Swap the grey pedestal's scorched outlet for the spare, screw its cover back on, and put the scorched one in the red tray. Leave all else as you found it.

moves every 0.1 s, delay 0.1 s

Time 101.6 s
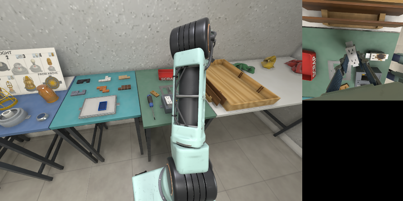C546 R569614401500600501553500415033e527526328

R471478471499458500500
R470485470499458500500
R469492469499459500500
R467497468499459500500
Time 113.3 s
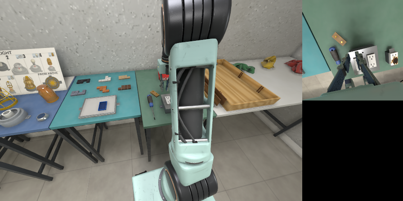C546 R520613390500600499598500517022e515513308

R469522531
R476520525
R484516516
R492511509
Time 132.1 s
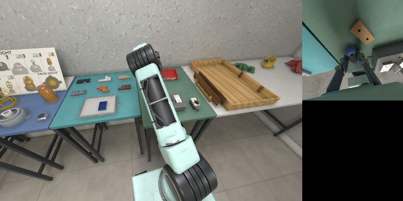C546 R498632384508587451598501518032e494544335

R500500500500500499500e478513497
Re479515497
Re480517498
Re481518498
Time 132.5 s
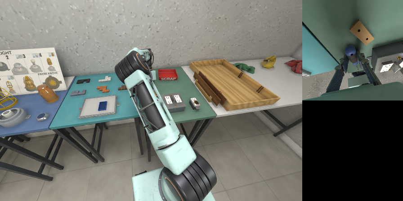C546 R498632384509587451598500518032e485550334

Re481520499
Re483522499
R500500500e484524500
Re486524500
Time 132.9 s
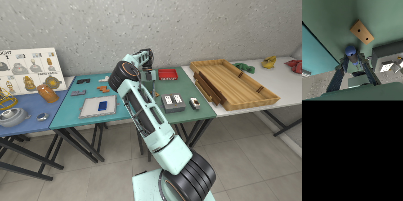C546 R498632384509587451598500518032e477558333

R500496500
R500489500
R501477500504500499500e504474491
R501465501510500498500e503455478
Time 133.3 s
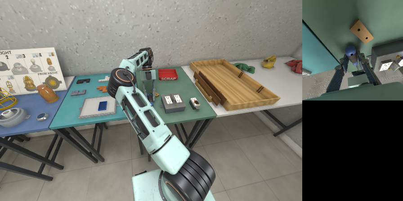C546 R498630384509587451598500518032e473563333

R501453502521500499500
R503446504533502502500
R507443506540503506500e493436420
R511447508541504509500e503444418
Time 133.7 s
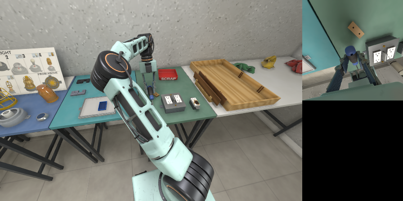C546 R499612386508598479599495516032e472539315

R515453512541504509500e511455421
R521456515542504507500e514466425
R527466518540504504500e514478440
R532477521537504502500e521481458
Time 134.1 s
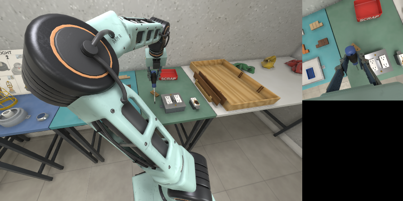C546 R505591391495591541600501509032e476519281

R533485522533504501500e540476471
R529495515524504500500e550475485
R521506509515503499500e540483498
R514510508510502499500e513495509
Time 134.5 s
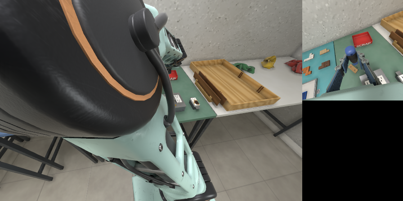C546 R518585399496562578600502504032e492509268

R513510508510501499500e486507518
R512510508510501499500e471513523
R508512506507501499500
R504515503504501499500
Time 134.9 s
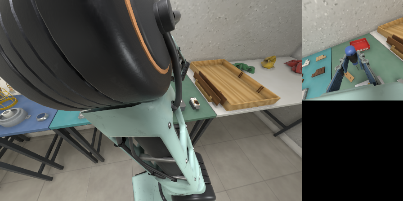C546 R524589402498549587600501502032e490510274

R501516501
R500516500
R500513500
R499509500
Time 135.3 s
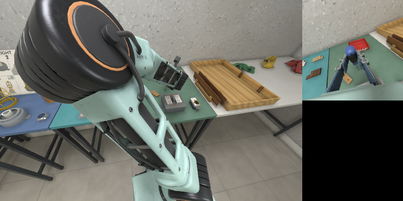C546 R525596403499546589600500501032e481516282

hold
hold
R500503500
hold
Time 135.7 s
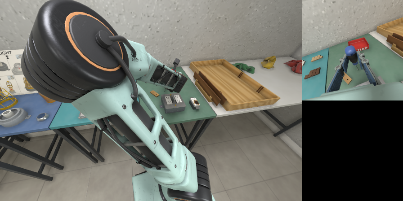C546 R525598403499545589600499501032e479518284

R500504500498500501500
R499505500496500501500e511493499
R499506500492500501500e522486495
R498507500488500500500e541477489
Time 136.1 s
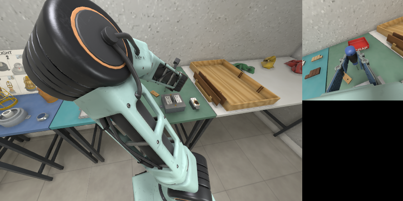C546 R525598403499547588600500501032e481517284

R499507499486500500500e555474488
R500507499487500500500e553479492
R500508500488500500500e548485497
R500505502491500500500e531493501
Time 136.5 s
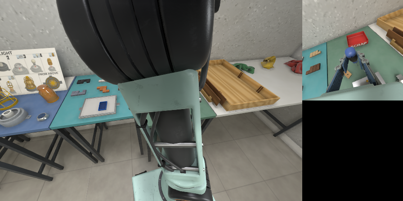C546 R525598404499562579600500501033e500507280

R500504503491499501500e498502506
R499503503486499500500e462513516
R500503501482500500500
R501503501480501499500
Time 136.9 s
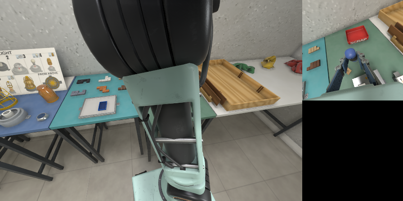C546 R525597404498574567600501503033e501507282

R501503501480501499500
R501503502480501499500
R501503501479501499500
R500504501479500499500
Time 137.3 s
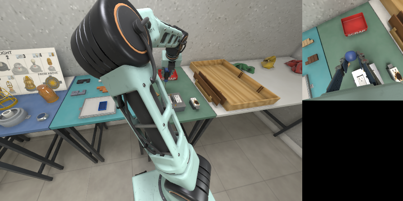C546 R525597405499590543600501501032e487517296

R499505501480500499500
R499505501482500500500
R500506501484500500500
R500506501488500500500
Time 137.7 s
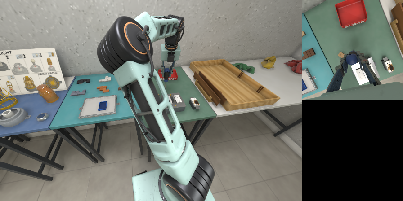C546 R525596405500598519600500501031e487525311

R500506500492500500500
R500506499495500500500
hold
hold
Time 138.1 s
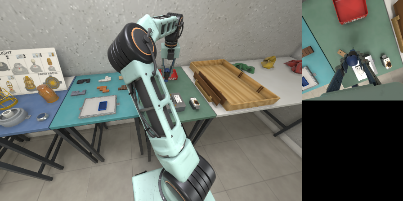C546 R525596406500599510600500501031e490528318

R500500500
R500494500498498500500e501502503
R500485500498487499500e506498502
R501477498499473498500e511492498
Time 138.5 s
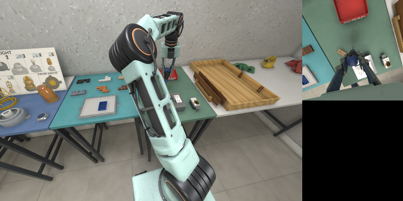C546 R525595405500600508600500505031e490529319

R502476495498460497500e515488495
R503479493498451497500e517488495
R503481492497447498500e517488494
R503483490497447498500e517488493
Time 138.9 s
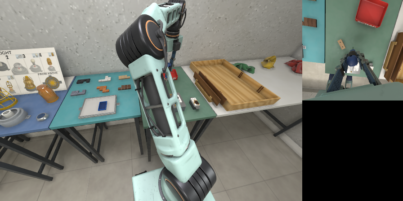C546 R526585403499600505578497563031e496525317

R504486488497446498500e516488491
R505488486498446499500e515488490
R506490485498446500500e514488489
R505492484497446500500
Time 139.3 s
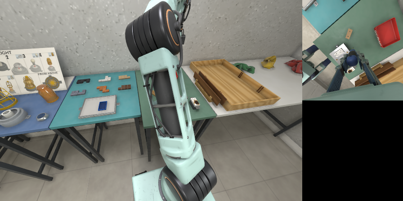C546 R528579398499600501509499600031e503519314

R506495483497447501500
R507496481498448501500
R507499481498454502500e511489485
R505501482498461502500e508492487
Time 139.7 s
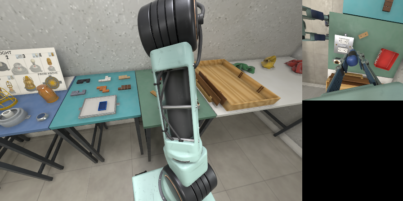C546 R531577390499600497436501577031e509514308

R504504488498473501500e506495491
R503505492499483501500e504497494
R501503497500492500500
hold
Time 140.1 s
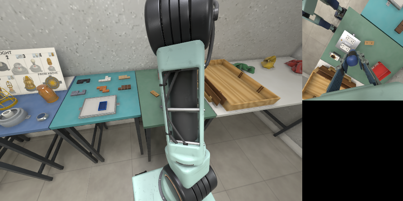C546 R533579385498600495413501549031e512511304

R500500500500500500500
hold
hold
hold
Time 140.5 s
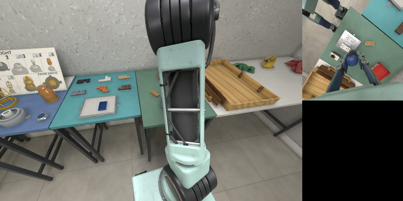C546 R533579385498600495413501549031e512511303

hold
R501503503501500500500
R503507505502500499500
R503508503
R501507501
R500506500
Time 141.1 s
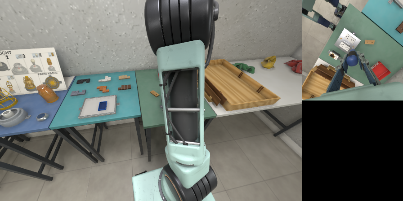C546 R534582386499600496413501549031e512511304

R499506500
hold
R500504500
hold
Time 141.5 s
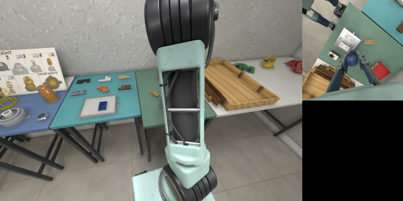C546 R533583387499600497413501549031e512511304

hold
R500504500500512500500
R500503500500527500500
R500503501500543500500e491503503
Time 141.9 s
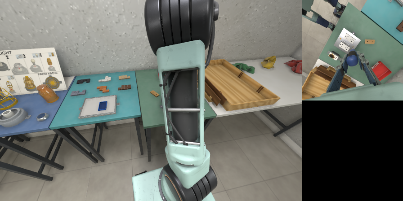C546 R534583386499600497416501554031e512511304

R500503501500554500500
R499503500500559500500
R500503500500560500500e487503500
R500503500500560500500
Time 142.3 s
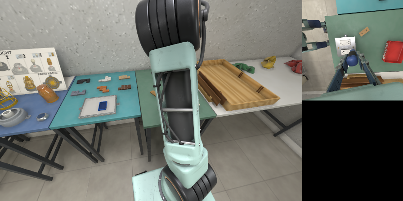C546 R534583386497600498474501597031e509512304

R499503501500560499500
R499503500501560499500e483505500
R500503500501560500500
R500503501501560500500e479509503
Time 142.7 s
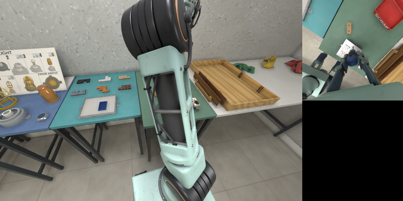C546 R534583386496600501558502581031e503514305

R500503501500560499500
R499503501500560499500e475513506
R500503500501560499500
R500503501501560499500e474518510
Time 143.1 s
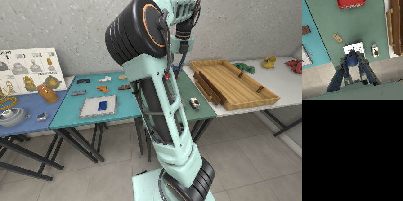C546 R533583386498600503600502506031e494518307

R499502501500560499500
R499502501500560499500e477523515
R500502501500560499500
R500502501500561499500
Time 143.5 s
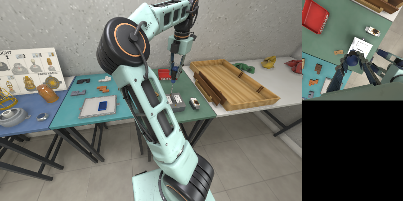C546 R533583386501600503568502427031e485526311

R500502501500561499500e485526517
R500502501500560499500
R500502501500560499500e493516512
R500502501500561499500e499505505
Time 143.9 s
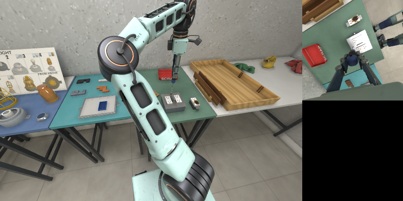C546 R533583386503600501486501401031e480535318

R500502501501558499500e502499501
R501502501501548499500e503498500
R501502501500536500500e503498500
R501502501500520500500
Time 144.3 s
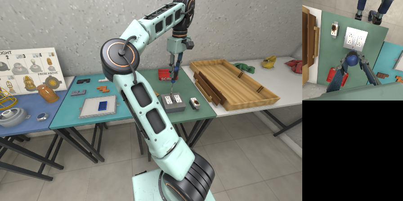C546 R533583386503600498418501442031e481536320

hold
R500502500
hold
hold
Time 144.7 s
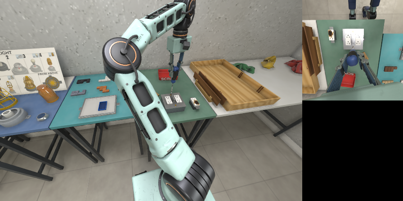C546 R533583386502600497410501457031e481536320

R499500501
R499498501500499499500
R499497500500491499500
R499498499500479499500
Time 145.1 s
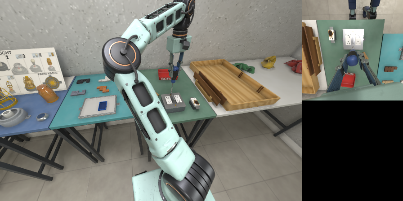C546 R533583386502600497410501457031e481536320

R500499499500463500500
R499499499500449500500
R500499499500442500500e509479481
R499500498500441500500
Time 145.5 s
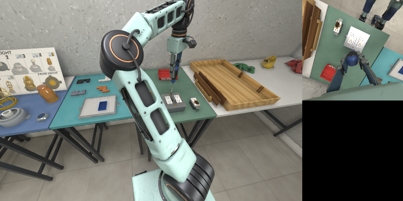C546 R533583386504600499443501418031e483530315

R500500499499441500500
R501499499500441500500e518480483
R501499499500441500500
R501500499500440500500
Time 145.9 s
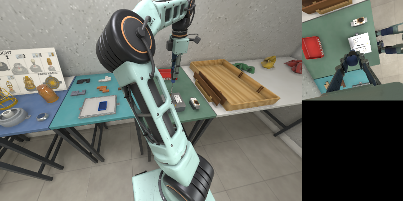C546 R533583386503600502528501404031e489521307

R502500499500441500500e523484488
R502500499500441500500
R501500500500441499500
R502500500500441500500
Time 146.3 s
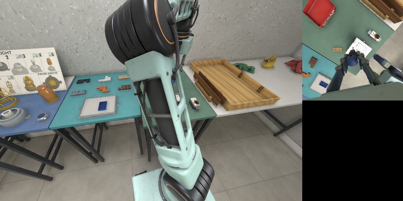C546 R533583385500600504592502461031e499514301

R502500501499442500500e517495500
R502500501500441500500
R501500501500441499500
R501499501500441499500e510500503
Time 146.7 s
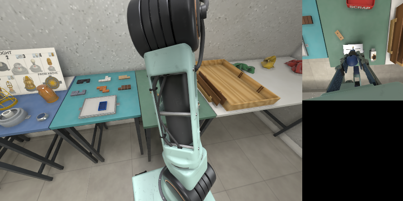C546 R534583385496600503588502547031e508511300

R501500502500441499500
R500500501500441499500
R500500501500441500500
R500500501500444500500e505501505
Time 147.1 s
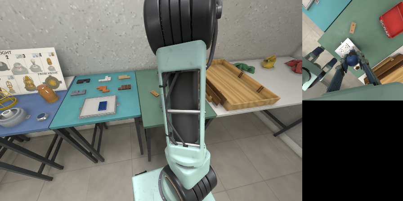C546 R534582386496600500520501598031e513510302

R500501501500455500500
R499501501500471500500
R500502500500485499500
R500504500500497500500
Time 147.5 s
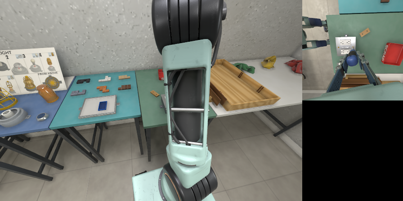C546 R534583386497600497455501590031e515511303

R501504500500509500500
R501503500500521500500
R500503500500538499500
R500503499500552499500
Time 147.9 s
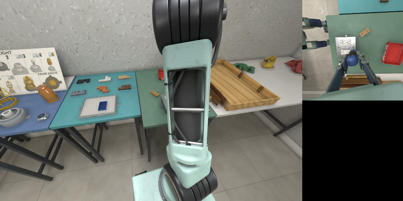C546 R534583386496600497465501594031e515511303

R500503499500559499500e489500496
R500503499500560500500
R500503499500561499500
R500503499500560499500e486501497
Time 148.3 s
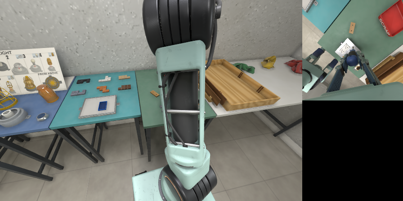C546 R534583386495600501544501590031e512510302

R500503499500560500500
R499503500500561499500
R499503500500561499500e479507502
R499503500500561499500
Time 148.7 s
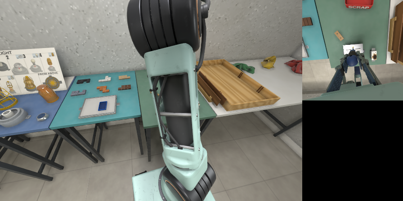C546 R533583385497600504597502523031e506511300

R499503500500561500500
R499503501500560500500e474514510
R499503501499560499500
R498503501499560499500
